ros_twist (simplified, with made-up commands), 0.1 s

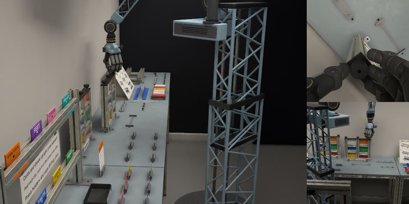R 756 197 1106, 0 -1 -100, -100 -2 0, 28, tips 0 -26 176, 30 23 178, 0 26 179, -30 23 178. Base. Camera -1246 1717 1621, 70 -66 -28, -69 -73 1

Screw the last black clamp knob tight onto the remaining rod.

twist: {linear: {x: 0.005, y: 0.001, z: 0.001}, angular: {x: 0.00, y: 0.01, z: 0.04}}
gripper: {position: 0.012}
thumb: {thumb_x: 0.000, thumb_y: -0.040, thumb_z: -0.020}
index: {index_x: 0.000, index_y: 0.068, index_z: -0.009}
middle: {middle_x: 0.000, middle_y: -0.025, middle_z: -0.014}
ring: {ring_x: 0.000, ring_y: 0.068, ring_z: -0.009}
cmd_vel: {linear: {x: 0.000, y: 0.000}, angular: {z: 0.00}}
